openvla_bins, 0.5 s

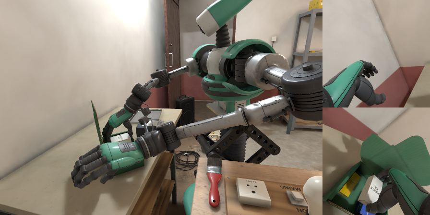R -177 132 748, -6 85 52, -90 18 -39, 76, tips 15 0 125, 21 90 125, 4 92 125, -12 89 122, -27 88 110. L -175 173 437, -64 76 10, 60 43 67, 62, tips 15 -8 124, 21 -85 125, 3 -85 125, -12 -86 121, -28 -88 109. Base. Camera 456, -6 -95 -31

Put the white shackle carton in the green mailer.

132 158 137 128 131 129 162 128 128 128 128 128 128 128 128 128 128 128 128 128 128 128 128 128 128 128 128 128 166 128 128 128 128 128 128 128 128 128 128 128 128 128 128 128 128 128 128
